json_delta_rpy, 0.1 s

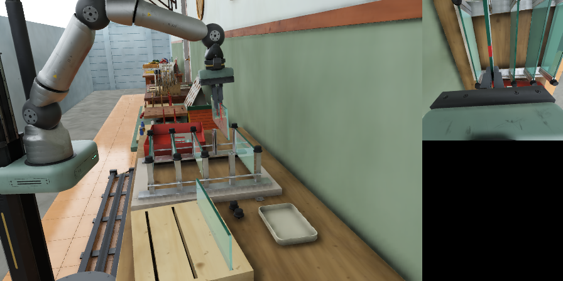R 630 30 1051, 5 0 -100, -98 -17 -5, 5. Base. Camera 624 -1026 1253, -2 95 -30, 100 1 -4

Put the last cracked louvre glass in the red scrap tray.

{"arm": {"position": {"x": -10.4, "y": 20.1, "z": -1.7}, "rotation": {"roll": 0.3, "pitch": -3.1, "yaw": -0.3}, "grip": 0.00}}
